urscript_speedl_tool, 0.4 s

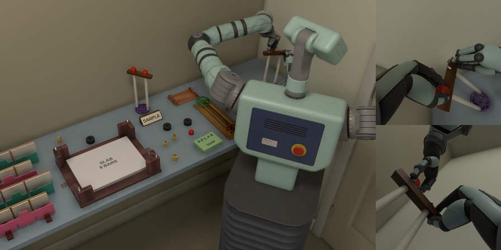R 450 1022 1672, -8 0 100, 0 -100 0, 2, tips 13 28 104, 13 47 106, 5 38 53. L 381 1001 1664, 0 100 1, -58 1 -81, 15, tips 13 -25 104, 19 -51 105, 6 -54 105. Base. Camera 1221, 0 66 75, 100 0 0

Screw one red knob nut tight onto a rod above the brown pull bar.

speedl(in_tool([0.000, 0.000, 0.000, 0.00, 0.00, 0.00]), a=5) # right
rq_move(255) # right
set_thumb([0.000, 0.000, 0.000]) # right
set_index([0.000, 0.000, 0.000]) # right
set_middle([0.000, 0.000, 0.000]) # right
speedl(in_tool([0.000, 0.001, 0.002, -0.01, 0.00, -0.69]), a=5) # left
rq_move(196) # left
set_thumb([0.002, 0.039, 0.010]) # left
set_index([0.003, -0.014, 0.003]) # left
set_middle([0.000, -0.023, 0.009]) # left
set_base([0.000, 0.000, 0.000])
